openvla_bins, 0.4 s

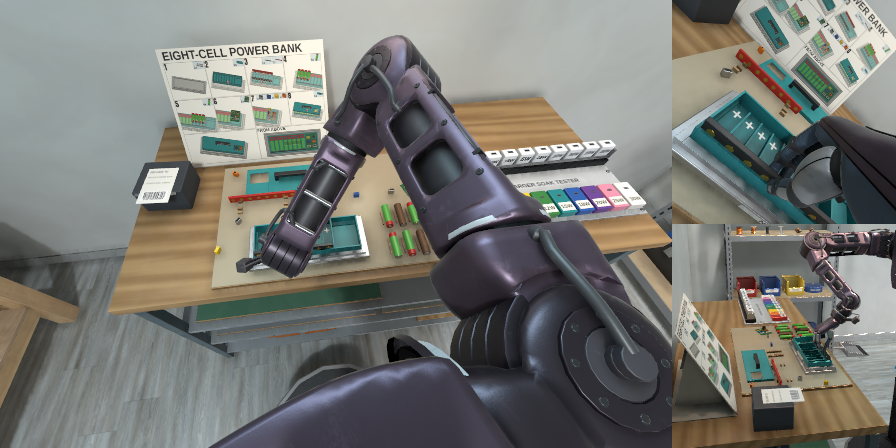R -95 52 620, 1 52 85, -12 -85 52, 2, tips 12 32 105, 20 46 105, 6 46 105, -9 36 47, -18 35 43. Base. Camera 613, 0 -55 -84

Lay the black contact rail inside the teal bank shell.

129 129 129 128 128 128 0 128 128 128 128 128 128 128 128 128 128 128 128 128 128 128 128 128 128
